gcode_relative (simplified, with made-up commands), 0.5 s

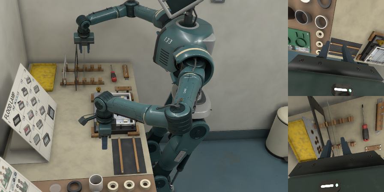R 494 -421 185, 0 -26 -97, -100 -3 0, 30. L 403 336 179, 1 0 -100, 0 -100 0, 40. Base. Camera 428 1299 1124, -14 -79 -59, -99 13 7

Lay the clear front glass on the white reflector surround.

T1 G91 G1 X2.5 Y-2.8 Z-4.9 A-0.1 B-0.5 C-1.4 S30.3
